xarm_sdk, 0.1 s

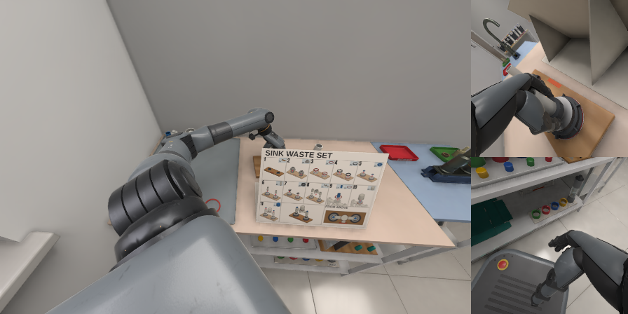R 190 -65 478, -37 37 -85, 90 -9 -43, 96, tips 17 -13 122, 29 106 123, 6 107 125, -18 107 121. L 569 401 906, 1 1 -100, -58 81 0, 42, tips 17 -18 124, 26 -76 125, 6 -76 124, -13 -41 65. Base. Head 54 46. Camera 97 65 1465, 41 56 -72, 81 -59 0
right.set_servo_cartesian([190.1, -65.5, 478.0, -153.3, -17.6, 75.7])
right.set_gripper_position(850)
right.move_thumb(16.9, -12.7, 121.9)
right.move_index(29.1, 106.0, 123.5)
right.move_middle(5.6, 107.1, 124.6)
right.move_ring(-18.0, 106.9, 121.0)
left.set_servo_cartesian([569.4, 400.8, 905.5, 179.9, 0.5, -144.4])
left.set_gripper_position(370)
left.move_thumb(17.3, -17.7, 123.5)
left.move_index(26.2, -76.2, 124.5)
left.move_middle(5.6, -75.9, 124.0)
left.move_ring(-13.2, -40.6, 64.8)
base.move(0.0, 0.0, 0.0)
head.move(54.0, 45.8)

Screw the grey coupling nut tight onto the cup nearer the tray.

right.set_servo_cartesian([190.1, -65.6, 478.1, -153.2, -17.6, 75.7])
right.move_thumb(16.8, -12.7, 121.9)
right.move_index(29.1, 105.9, 123.5)
right.move_middle(5.6, 107.0, 124.6)
right.move_ring(-18.0, 106.8, 121.1)
left.set_servo_cartesian([570.3, 400.3, 903.3, 179.9, 0.5, -170.4])
left.set_gripper_position(232)
left.move_thumb(19.3, -43.7, 117.5)
left.move_index(25.3, -61.9, 121.6)
left.move_middle(5.6, -62.6, 120.4)
left.move_ring(-13.2, -40.6, 61.7)
head.move(53.9, 45.8)
